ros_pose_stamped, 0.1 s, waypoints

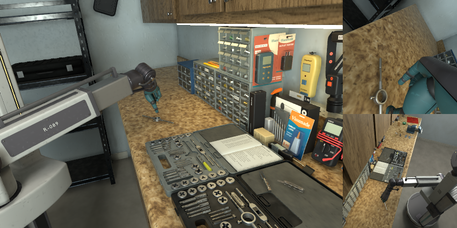R 191 684 65, 19 18 -96, -68 73 0, 26, tips 15 16 122, 15 78 123, 6 36 87, -9 32 78, -19 33 70. Camera 817 -221 470, -47 80 -37, 87 48 -9
pose: {position: {x: 0.1905, y: 0.6836, z: 0.0655}, orientation: {x: -0.361, y: 0.923, z: 0.051, w: 0.124}}
gripper: {position: 0.0260}
thumb: {thumb_x: 0.0148, thumb_y: 0.0161, thumb_z: 0.1220}
index: {index_x: 0.0153, index_y: 0.0781, index_z: 0.1230}
middle: {middle_x: 0.0065, middle_y: 0.0362, middle_z: 0.0872}
ring: {ring_x: -0.0087, ring_y: 0.0319, ring_z: 0.0781}
little: {little_x: -0.0185, little_y: 0.0327, little_z: 0.0702}

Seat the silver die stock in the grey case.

pose: {position: {x: 0.1887, y: 0.6838, z: 0.0628}, orientation: {x: -0.360, y: 0.924, z: 0.052, w: 0.122}}
gripper: {position: 0.0258}
thumb: {thumb_x: 0.0146, thumb_y: 0.0163, thumb_z: 0.1221}
index: {index_x: 0.0157, index_y: 0.0788, index_z: 0.1230}
middle: {middle_x: 0.0065, middle_y: 0.0362, middle_z: 0.0873}
ring: {ring_x: -0.0087, ring_y: 0.0318, ring_z: 0.0777}
little: {little_x: -0.0182, little_y: 0.0329, little_z: 0.0706}
